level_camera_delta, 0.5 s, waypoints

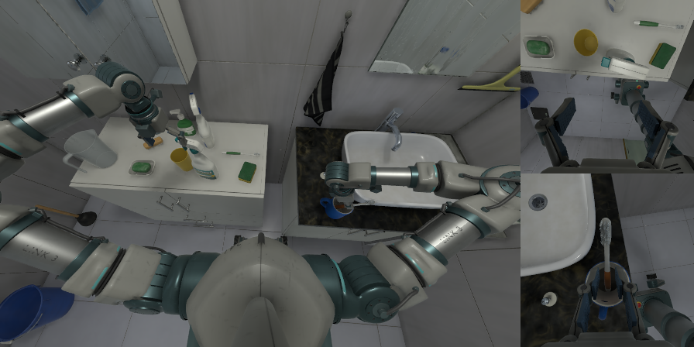R 346 650 206, 53 84 -12, -18 -2 -98, 26. L -301 465 344, 0 100 0, 100 0 -2, 96. Base. Camera 1625, 0 89 45, 100 0 0

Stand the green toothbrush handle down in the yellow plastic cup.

R453426510500500500510 L500500500500500500500
